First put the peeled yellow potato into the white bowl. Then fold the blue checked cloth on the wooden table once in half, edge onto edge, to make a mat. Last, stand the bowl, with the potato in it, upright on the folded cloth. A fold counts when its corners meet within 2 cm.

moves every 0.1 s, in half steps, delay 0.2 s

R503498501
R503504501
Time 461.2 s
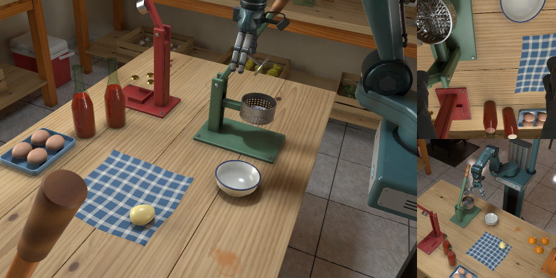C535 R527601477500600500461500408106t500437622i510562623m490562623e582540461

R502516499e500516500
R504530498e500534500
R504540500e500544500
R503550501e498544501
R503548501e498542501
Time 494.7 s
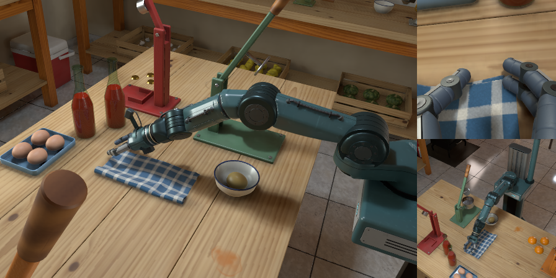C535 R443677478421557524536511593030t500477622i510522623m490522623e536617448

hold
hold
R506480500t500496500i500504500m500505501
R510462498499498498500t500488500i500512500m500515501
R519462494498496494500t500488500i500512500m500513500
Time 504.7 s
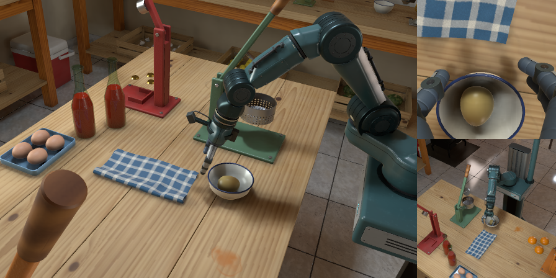C535 R508662452476597505519500598068t500458622i510536623m490546623e570575453

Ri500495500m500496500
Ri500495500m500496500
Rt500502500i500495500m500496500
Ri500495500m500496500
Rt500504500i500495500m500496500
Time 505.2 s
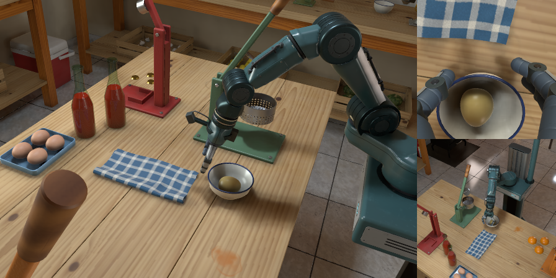C535 R508662452476597505519500598058t500462622i510529623m490541624e570575453

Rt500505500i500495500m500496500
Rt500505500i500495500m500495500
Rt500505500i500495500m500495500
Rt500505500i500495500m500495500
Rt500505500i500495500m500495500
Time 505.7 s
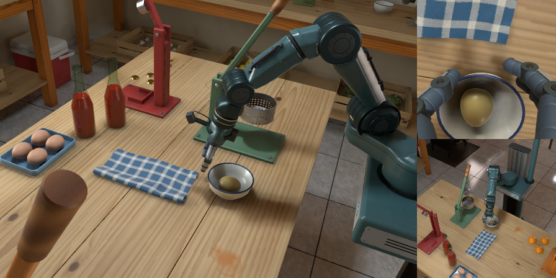C535 R508662452476597505519500598046t500468622i510522623m490535623e570575453

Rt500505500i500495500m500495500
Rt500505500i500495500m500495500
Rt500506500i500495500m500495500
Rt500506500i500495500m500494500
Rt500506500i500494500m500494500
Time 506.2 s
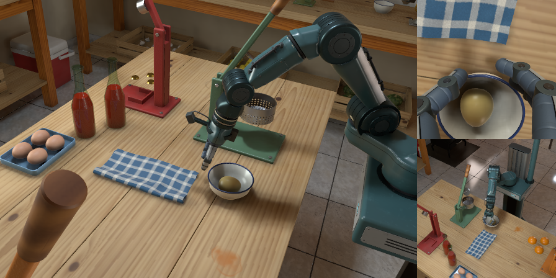C535 R508662452476597505519500598032t500475622i510515623m490528624e570575453

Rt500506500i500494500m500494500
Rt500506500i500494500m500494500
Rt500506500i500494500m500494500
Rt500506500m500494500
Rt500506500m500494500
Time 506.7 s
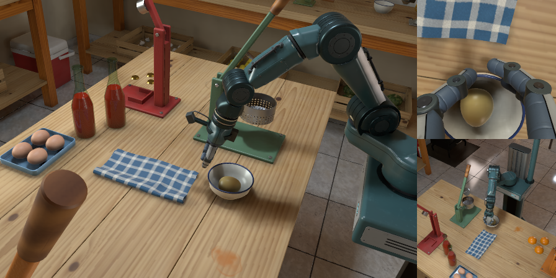C535 R508662452476597505519500598014t500484622i510507624m490519624e570575453

Rt500506500m500494500
Rt500501500i500504500
R517496495t500489500i500516500m500506500
R537492489t500480500i500522500m500515500
R557488481t500474500i500528500m500523500
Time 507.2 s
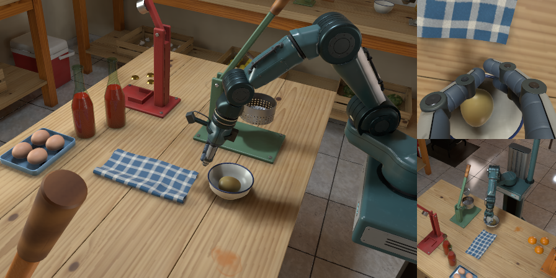C535 R508662452476597505519500598004t500491623i510505623m490512624e570575453

R574484474502500499500t500473499i500529499m500527499
R574484474t500472499i500530499m500528499
R562488481502500499500t500472499i500529499m500529499
R539494489t500473496i500529495m500528495
R516498496t500476491i500528489m500527489
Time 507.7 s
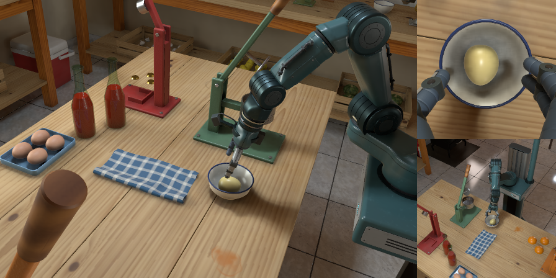C535 R524658446476597506519499598079t500453623i510546624m490546624e582569452

Rt500478488i500523488m500522488
Rt500485490m500515491
hold
hold
hold
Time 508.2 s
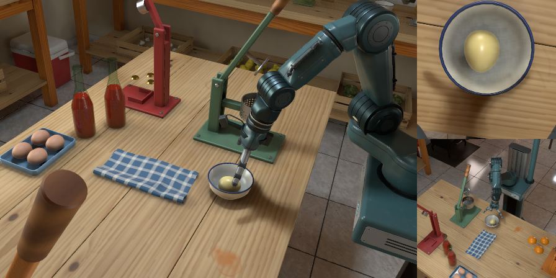C535 R527658445476597506519498598106t500419611i510580612m490580612e585567452

Rt500497497i500504497m500504497
Rt500490491i500512490m500512490
Rt500490491
hold
hold
hold
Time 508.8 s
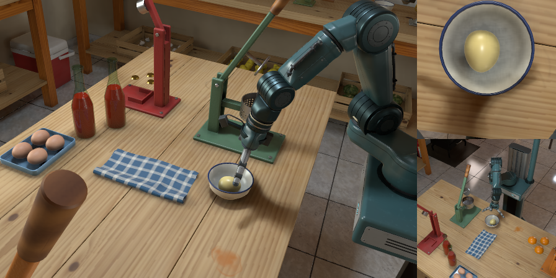C535 R527658445476597506519498598106t500408602i510591603m490592603e585567452

Rt500499499
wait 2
R498516501t500502501i500497503m500497503
R494534502t500512510i500487510m500488510
R491546504i500487510m500487510
R489548505t500505504i500487509m500487509
R491544504t500502502i500495504m500495504
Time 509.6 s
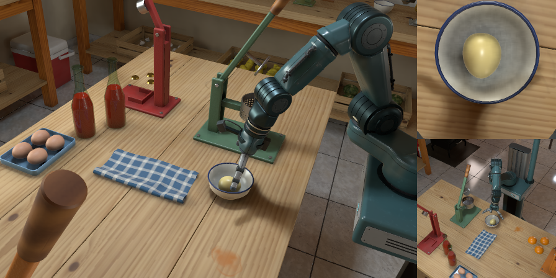C535 R526663446477597506519498598106t500416608i510585609m490586608e582568451

R493534503t500503502i500495503m500495503
R497518503t500504503i500497502m500496502
Rm500497502
Ri500501500m500501500
Rt500504502i500496502m500497502
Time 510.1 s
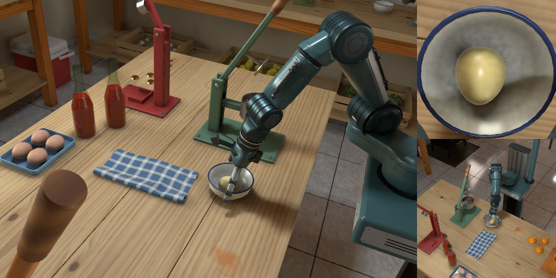C535 R523672446477597506519498598106t500421612i510575615m490575615e574573450

R503500501t500503503i500496503m500496503
Rt500504503i500495504m500495504
Rt500503503i500496503m500495503
Rt500507504i500494503m500494503
Rt500507504i500493504m500493504
Rt500507504m500496503
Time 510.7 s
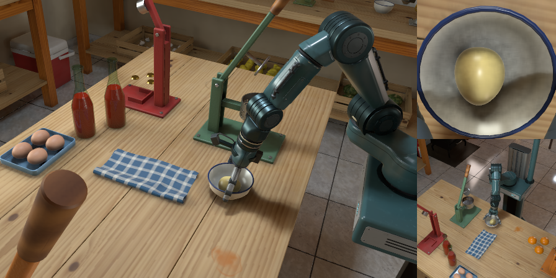C535 R524672447476597506519498598106t500426616i510571619m490571618e574573450

Ri500496502m500496502
Rt500501500i500498501m500498501
Rt500510504i500490504m500490504
Rt500521507i500483506m500483506
Rt500527507i500478506m500478506
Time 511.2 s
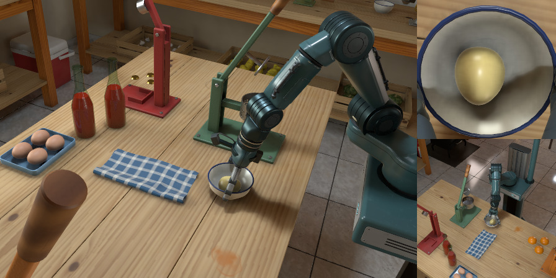C535 R524672447476597506519498598106t500432620i510566622m490566621e574573450

hold
Rt500528507i500476506m500477506
hold
Ri500477506
hold
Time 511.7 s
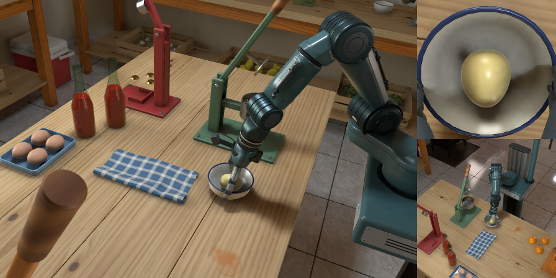C535 R523672447476597506519498598106t500435621i510563622m490563622e574573450

hold
hold
hold
hold
R503494501
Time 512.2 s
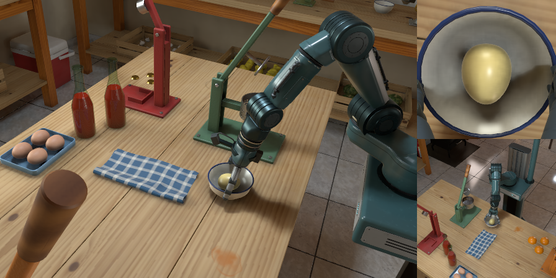C535 R524672446476597506519499598106t500434621i510563622m490563622e574573450

R503488501
R502482499
R504480498
R504482500
R503484501
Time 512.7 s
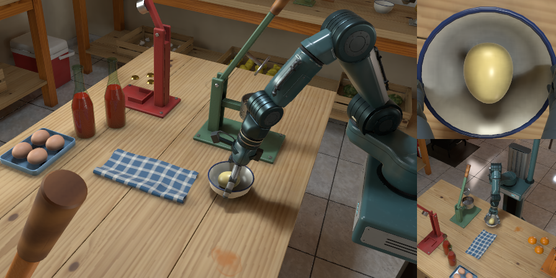C535 R523670446476597506519498598106t500434621i510563623m490563622e575572450

hold
hold
R503496501
R503496501
R501496502
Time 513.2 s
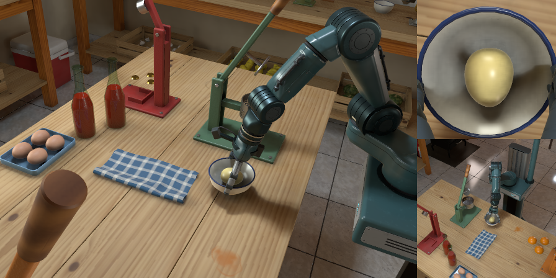C535 R524667446477597506519498598106t500434621i510563623m490563622e577571451

R486492503
R471486508
R453484511
R438484512
R426488515
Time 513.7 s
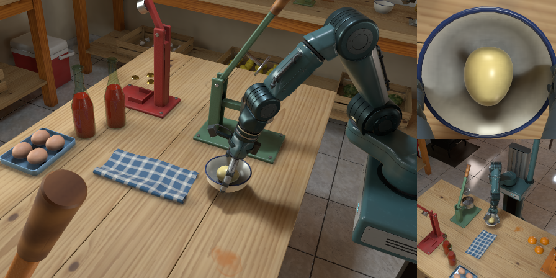C535 R519665448477597506519498598106t500434621i510563623m490563622e574572451

R422492516
R422496516
R421496517
R421496517
R422498516
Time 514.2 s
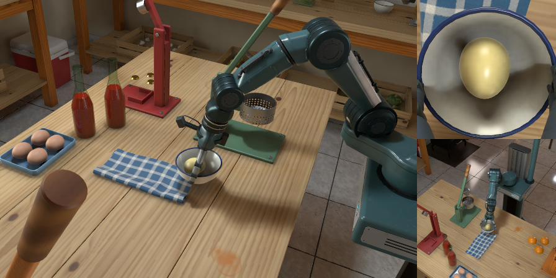C535 R500664451477597506519498598106t500434621i510563623m490563622e562579451

R421498517
R421496517
R428500514
R440508511
R463518509
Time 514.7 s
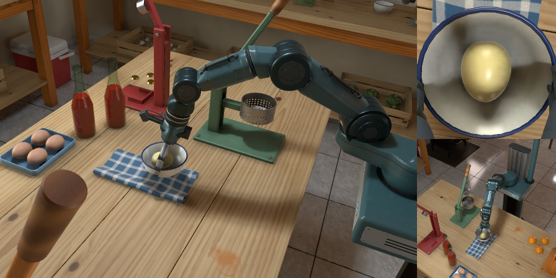C535 R475664456477597506519499598106t500434621i510563623m490563622e543596449

R485526506
R497522503
R501516502
R503508501
hold
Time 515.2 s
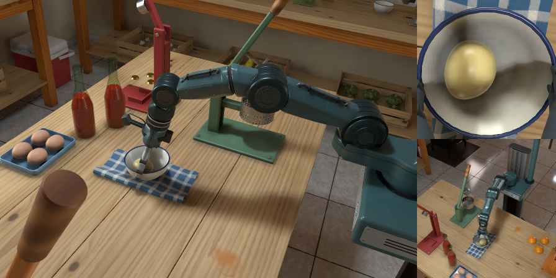C535 R468670458477597506519499598106t500434621i510563623m490563622e538605448

hold
hold
R504498500
Rt500514505i500489504m500489504
Rt500499500i500500501m500500501
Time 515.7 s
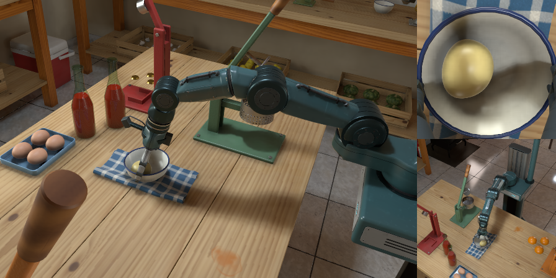C535 R468671458477597506519498598106t500434621i510563623m490563622e538606448

Rt500499500i500501500m500501500
Rt500498499i500502499m500502499
Rt500498499i500503498m500503499
Rt500494496i500507495m500507496
Rt500489492i500512492m500512492
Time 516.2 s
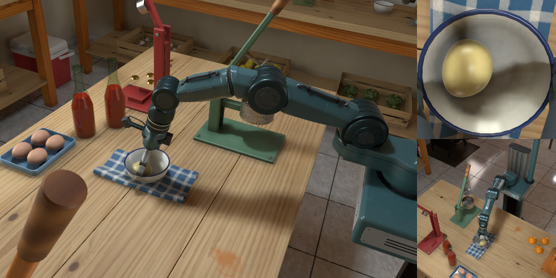C535 R468671458476597506519498598106t500432620i510565622m490566622e538606448

Rm500509493
Rt500495496
hold
hold
hold
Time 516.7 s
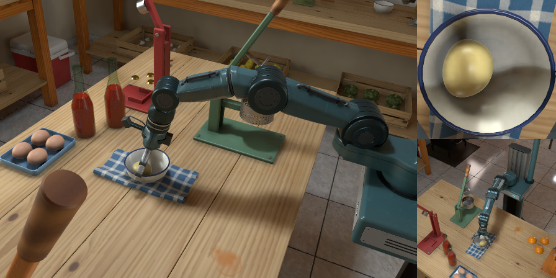C535 R468671458476597506519498598106t500421612i510577615m490577614e538606448

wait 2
R506488500
R510470498
R514450498
R518438497e516468502
R529434497e526458505
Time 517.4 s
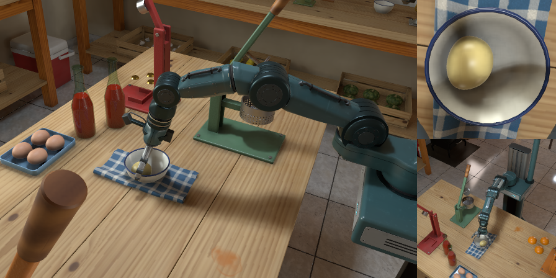C535 R469667457476597506519498598106t500421612i510578614m490578613e539603448

R543436493e536446505
R556436490
R566434488
R567442490
R555456491
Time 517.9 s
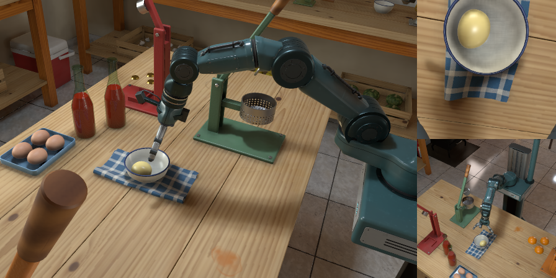C535 R479649455476597506519498598106t500421612i510578614m490578613e548589449

R536472494
R516488498
R504496500
hold
hold
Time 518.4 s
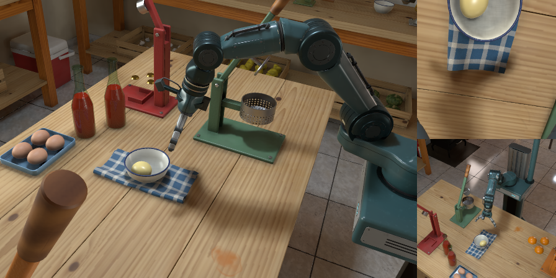C535 R489641453476597506519498598106t500421612i510578614m490578613e560578450

hold
hold
hold
hold
hold
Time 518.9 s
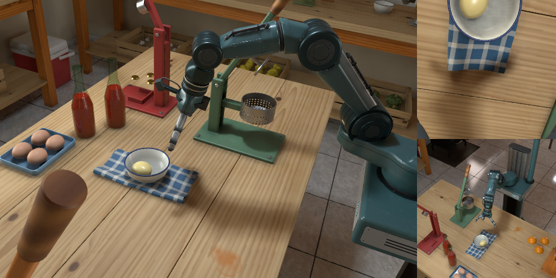C535 R489641453476597506519498598106t500421612i510578614m490578613e560578450

hold
hold
hold
hold
hold
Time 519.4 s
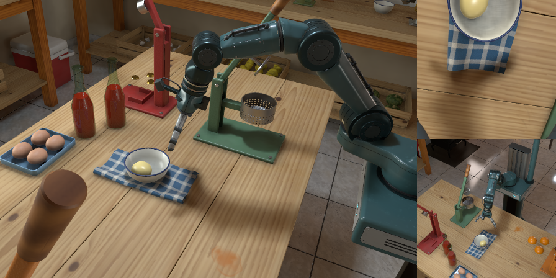C535 R489641453476597506519498598106t500421612i510578614m490578613e560578450

done
